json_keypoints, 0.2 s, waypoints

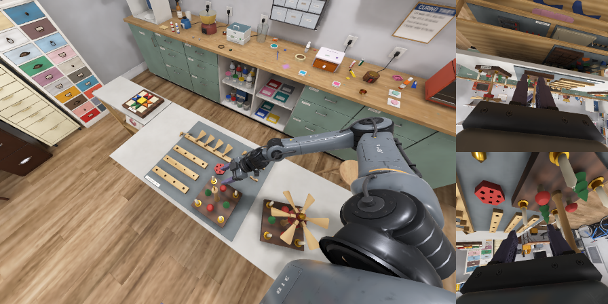R 424 -229 161, 44 56 -70, -78 62 1, 61. L 215 257 140, 19 -74 -64, 97 25 0, 20. Base. Camera 209 -47 864, 37 -35 -86, -69 -72 0
{"right": {"points": [371.3, -296.2, 245.0, 455.8, -253.7, 160.7, 392.3, -203.3, 161.5]}, "left": {"points": [191.9, 345.7, 216.9, 234.1, 261.6, 139.7, 195.0, 251.6, 139.8]}, "base": [0.0, 0.0, 0.000]}

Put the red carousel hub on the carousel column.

{"right": {"points": [403.8, -322.8, 231.6, 493.8, -296.1, 142.4, 421.8, -230.1, 142.9]}, "left": {"points": [191.7, 346.0, 217.1, 233.9, 261.9, 139.9, 194.8, 251.9, 139.9]}}
